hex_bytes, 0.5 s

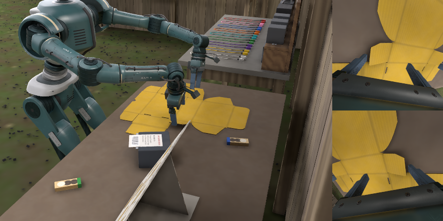R 57 691 1284, 10 95 30, -30 32 -90, 110. L 145 689 1545, -10 95 -31, -31 -32 -89, 110. Base. Camera 747, 0 47 88, 100 -1 0

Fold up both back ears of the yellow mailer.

80169A79AB537FF7FD63480295E7974A68077FC616800800800
